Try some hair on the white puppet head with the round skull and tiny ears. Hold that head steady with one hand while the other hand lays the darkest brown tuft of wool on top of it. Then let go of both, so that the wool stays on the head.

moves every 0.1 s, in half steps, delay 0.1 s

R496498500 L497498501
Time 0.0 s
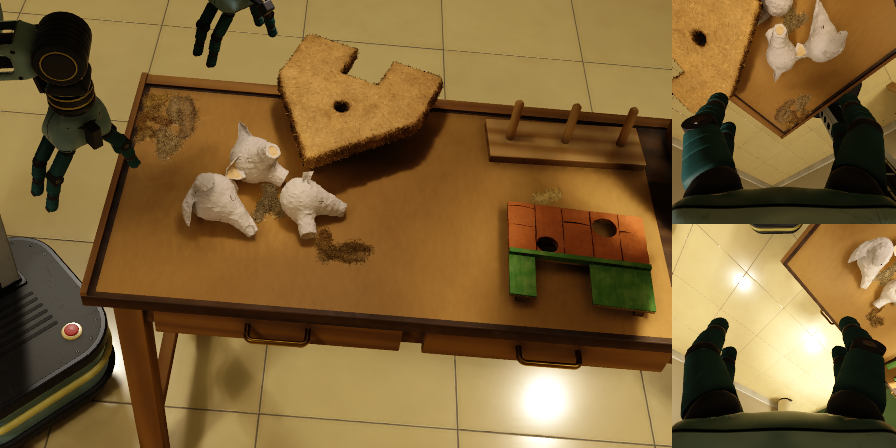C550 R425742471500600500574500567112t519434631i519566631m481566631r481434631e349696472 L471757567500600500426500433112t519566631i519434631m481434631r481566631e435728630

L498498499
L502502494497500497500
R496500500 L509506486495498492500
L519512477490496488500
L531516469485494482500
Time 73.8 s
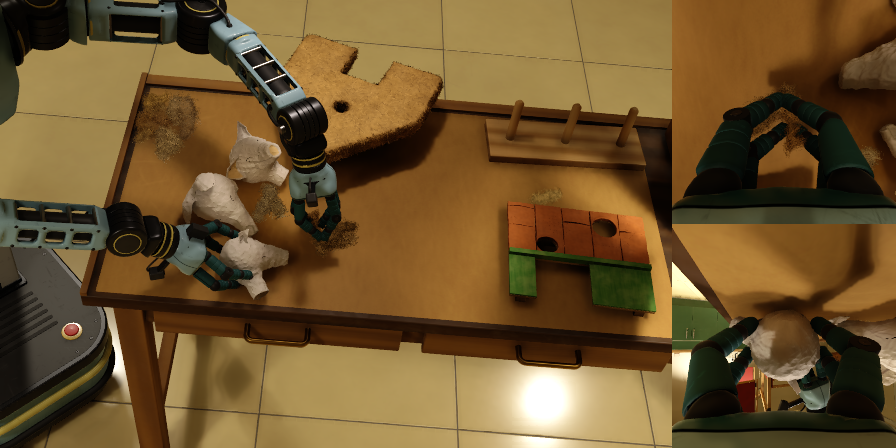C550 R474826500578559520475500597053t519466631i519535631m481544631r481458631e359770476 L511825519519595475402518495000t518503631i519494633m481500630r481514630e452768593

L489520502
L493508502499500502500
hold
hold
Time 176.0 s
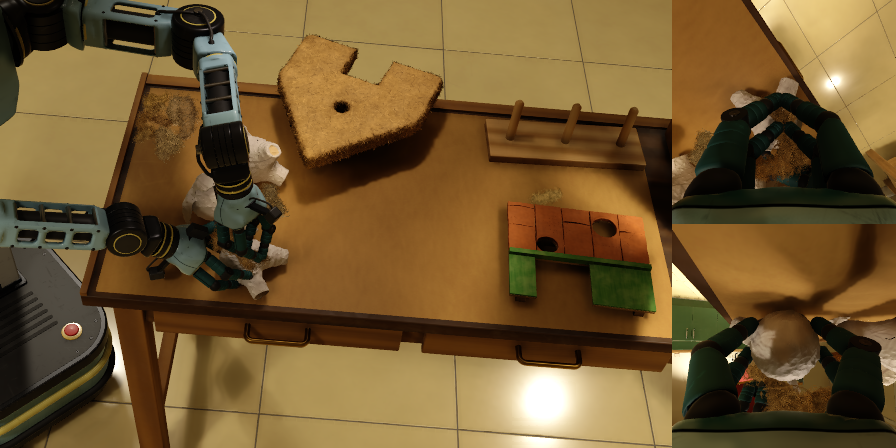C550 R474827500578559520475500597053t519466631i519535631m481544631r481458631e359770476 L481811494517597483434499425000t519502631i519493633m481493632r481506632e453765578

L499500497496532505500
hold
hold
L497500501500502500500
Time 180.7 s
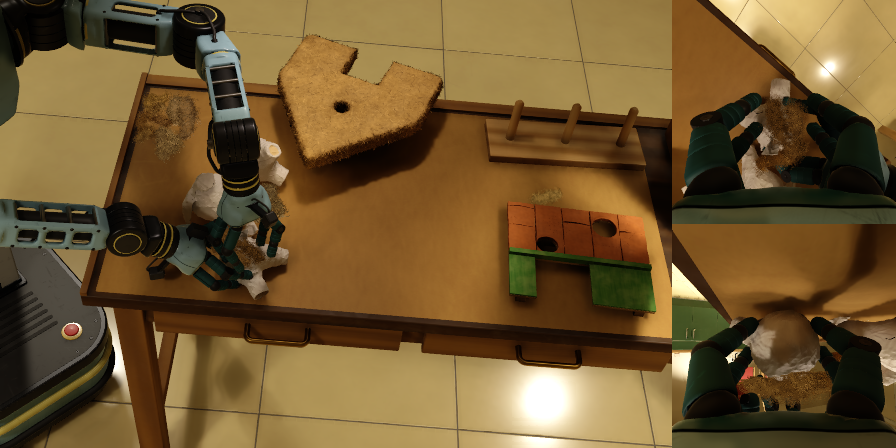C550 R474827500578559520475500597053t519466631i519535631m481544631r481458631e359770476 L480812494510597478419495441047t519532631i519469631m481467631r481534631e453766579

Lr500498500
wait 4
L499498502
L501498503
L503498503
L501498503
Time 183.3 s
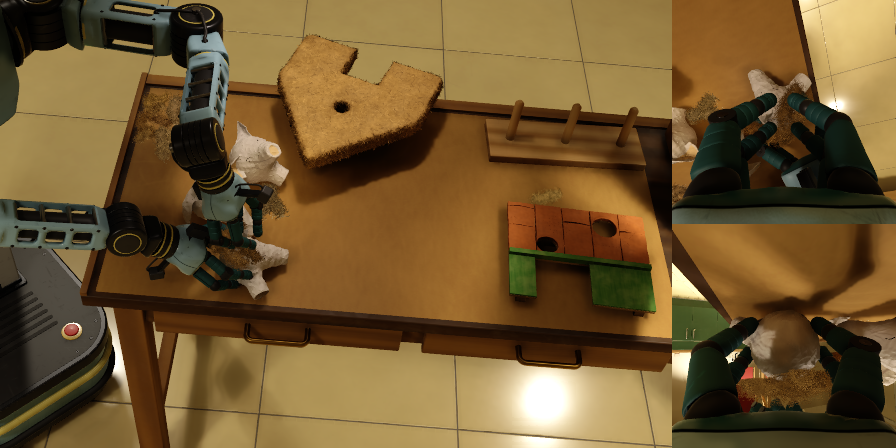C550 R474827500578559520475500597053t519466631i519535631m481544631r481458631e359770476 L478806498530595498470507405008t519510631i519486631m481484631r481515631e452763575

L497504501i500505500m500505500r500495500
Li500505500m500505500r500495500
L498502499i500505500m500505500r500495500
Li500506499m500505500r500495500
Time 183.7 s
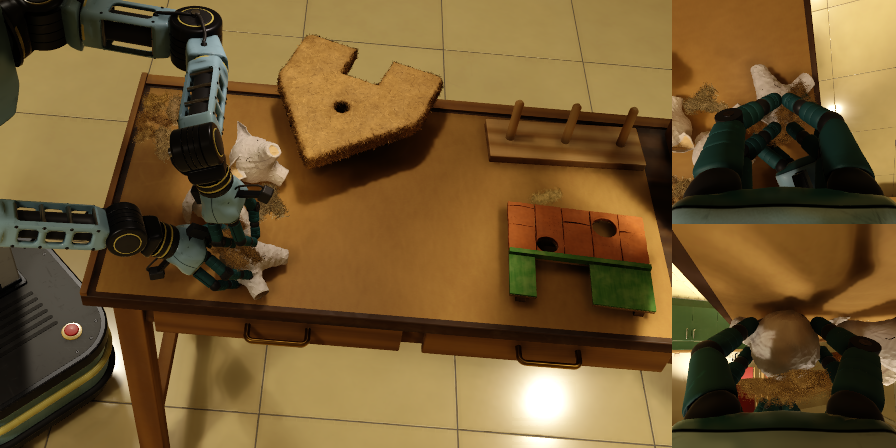C550 R474827500578559520475500597053t519466631i519535631m481544631r481458631e359770476 L477807498530595500476508403000t519505632i519490631m481490631r481510631e452763574

Lt500499499i500503499m500503500r500498500
Lt500495498i500507497m500504498r500496498
Lt500495498
Lm500504498r500496498
L497500501t500496498
L496508500
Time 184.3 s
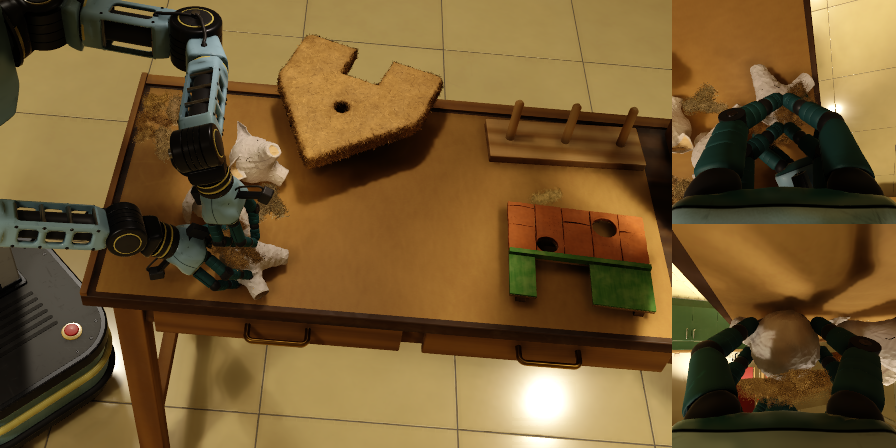C550 R474827500578559520475500597053t519466631i519535631m481544631r481458631e359770476 L477807498530595500476508403000t519505632i519492632m481493631r481506631e452763573

L496516500i500506497
L496520500t500497498
L497518501t500491496i500512494m500510495r500490495
L499510502500498500500t500481490i500526485m500524486r500476486
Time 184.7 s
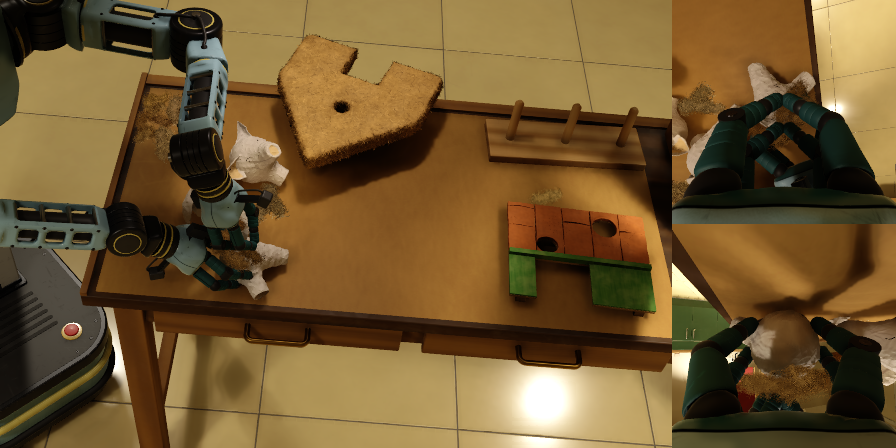C550 R474827500578559520475500597053t519466631i519535631m481544631r481458631e359770476 L477810498530595500476508403000t519505631i519493631m481493631r481506631e452764574

L502504501500496500500t500473483i500537472m500534474r500466474
L504500500501490498500t500474482i500538471m500534473r500466473
L506498500503486497500m500534474
L507496498505482498500t500475483r500467474
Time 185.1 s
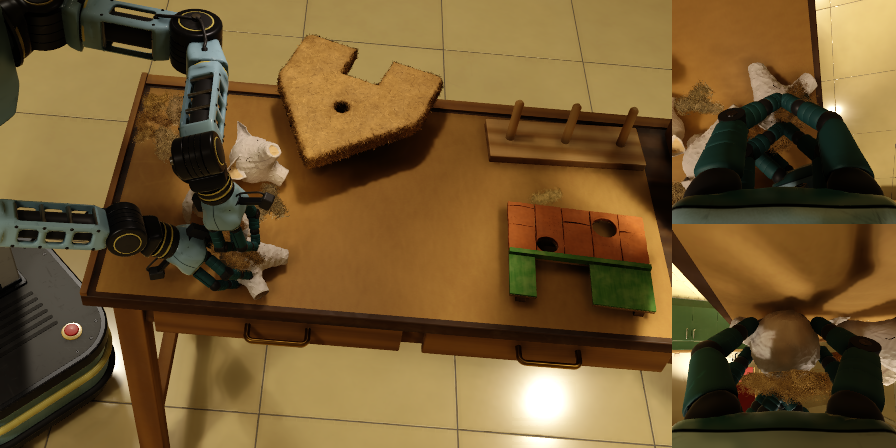C550 R474827500578559520475500597053t519466631i519535631m481544631r481458631e359770476 L478811498530595502480508402000t519502630i519493631m481495630r481505630e452764573

L509496499505480498500m500533474
L510498497504480500500
L509498499504482500500
L509498499504482500500
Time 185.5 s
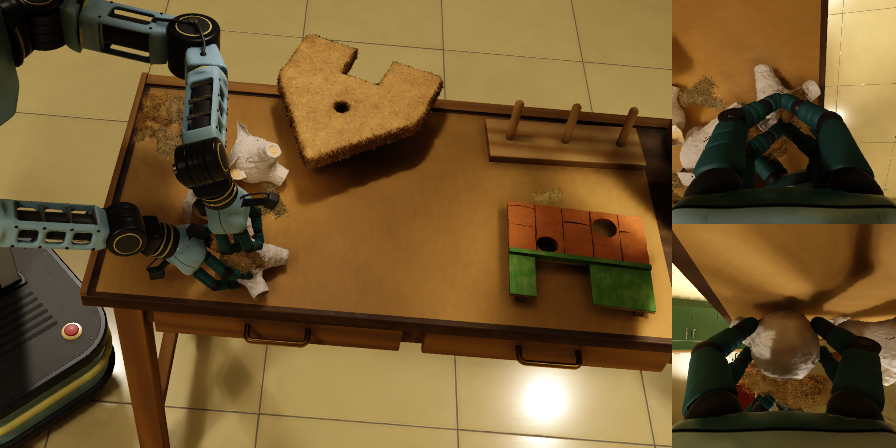C550 R474827500578559520475500597053t519466631i519535631m481544631r481458631e359770476 L480811498530595508491511401000t519502630i519493631m481495630r481505630e451764570

L509498499505482498500
hold
L501498498503494499500
hold
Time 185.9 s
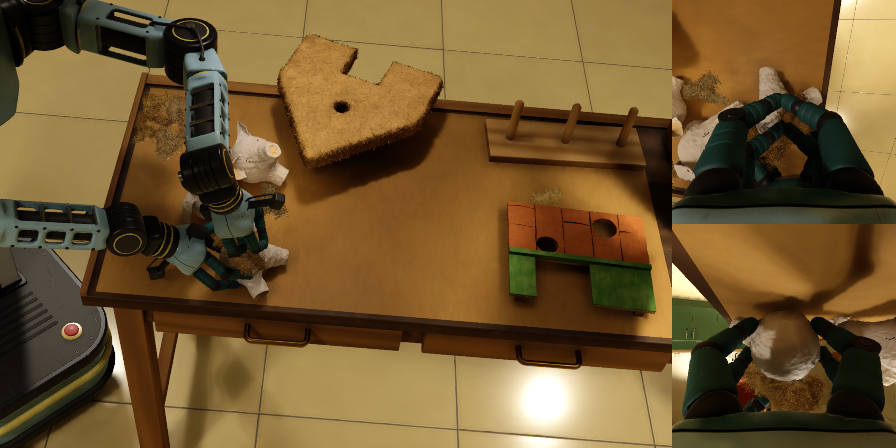C550 R474827500578559520475500597053t519466631i519535631m481544631r481458631e359770476 L481811498529595513500514401000t519502630i519493631m481495630r481505630e451764566

hold
L497500501
hold
hold
hold
L499500502
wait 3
L496492499t500476484i500537472m500533475r500467475
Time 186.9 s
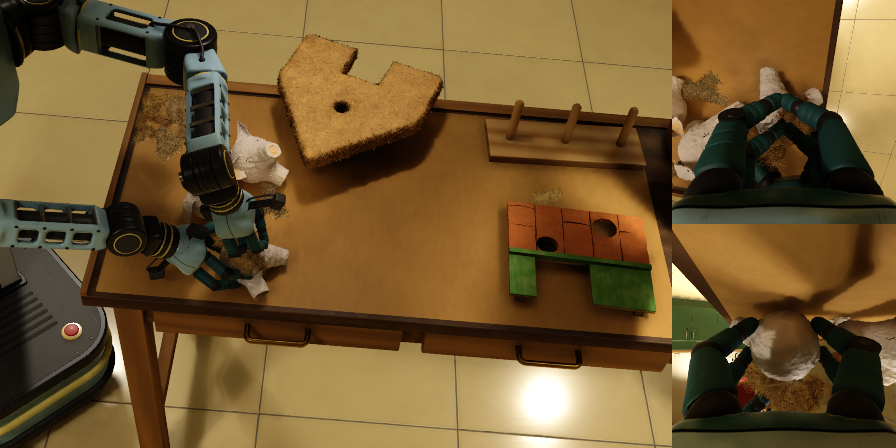C550 R474827500578559520475500597053t519466631i519535631m481544631r481458631e359770476 L481811498529595514500514401000t519502630i519493631m481495630r481505630e451764566

L497486497t500490493i500523485m500519487r500481487
L497478497497500501500t500518501i500491499m500488500r500512500
L499474497492502504500t500537501i500467500m500465501r500535501
L500470500487506506500i500464501m500463502r500537502
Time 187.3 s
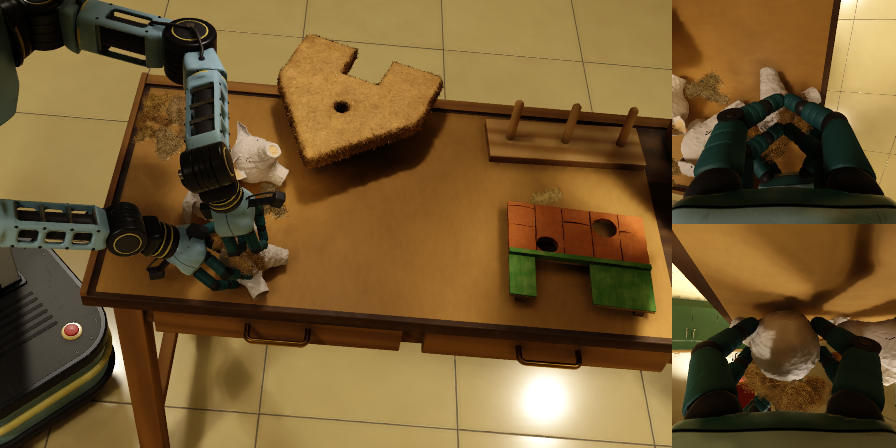C550 R474827500578559520475500597053t519466631i519535631m481544631r481458631e359770476 L481809498529595513500514401002t519510630i519492630m481492629r481508629e450763565

L501472503485512507500t500526500i500471501
L501476503485520507500t500511499
L502482501486524508500
L500486500490526505500
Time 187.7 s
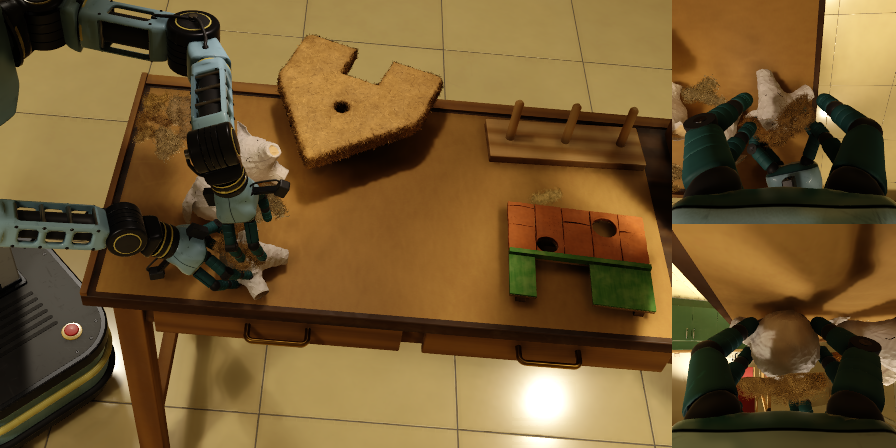C550 R474827500578559520475500597053t519466631i519535631m481544631r481458631e359770476 L482805498526596504494506400066t519541631i519460632m481459631r481541631e451762570

L501490498492524504500
L500494500496516500500
hold
hold
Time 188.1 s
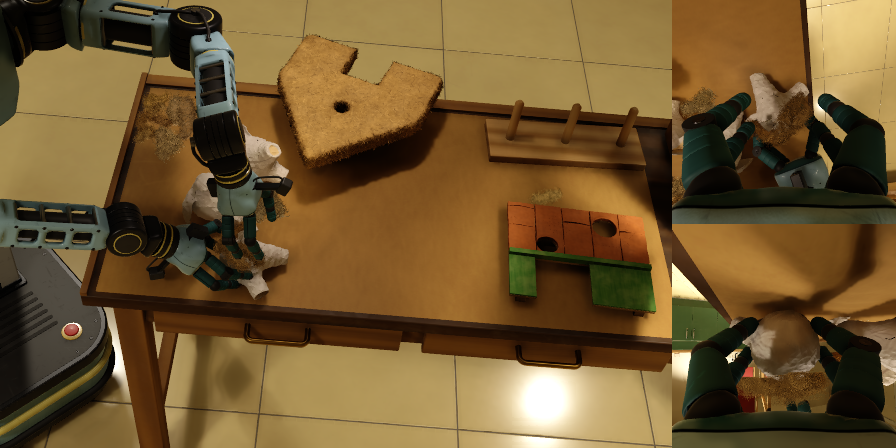C550 R474827500578559520475500597053t519466631i519535631m481544631r481458631e359770476 L482803497524597495479500402069t519543631i519458631m481457631r481542631e452762573

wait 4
L503498520t500499500i500501500m500501500r500499500
L510496542i500500499
L521496570
L526498584
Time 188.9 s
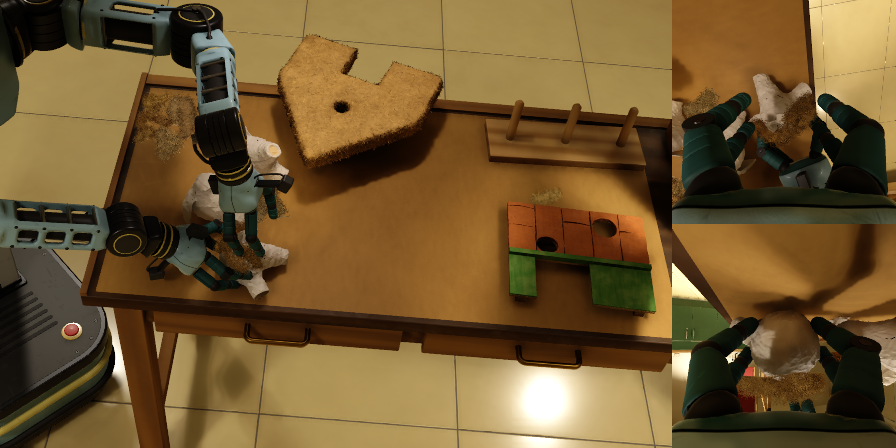C550 R474827500578559520475500597053t519466631i519535631m481544631r481458631e359770476 L483803500524597495479500402068t519542631i519458631m481458631r481542631e453762576

L526512580
L520528567
L512540543
L505540526i500500501
